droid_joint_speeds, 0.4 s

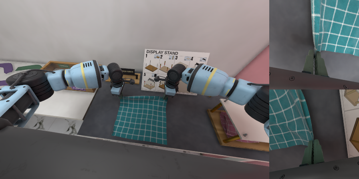R joints 96 26 -95 80 83 -77 -33, 536 -135 871, -1 4 -100, 100 -3 -1, 2. L joints 91 32 -90 90 78 -79 -35, 505 153 867, -1 -4 -100, -100 6 0, 5. Torso joints 473. Base. Head 8 50. Camera 145 11 1388, 64 9 -77, 14 -99 0

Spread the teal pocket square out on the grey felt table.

[0.00, 0.00, 0.00, 0.00, 0.00, 0.00, 0.00, 1.00, 0.00, 0.02, 0.00, 0.02, 0.00, 0.00, 0.00, 1.00, 0.000, 0.000, 0.000, 0.000, 0.00, 0.00]
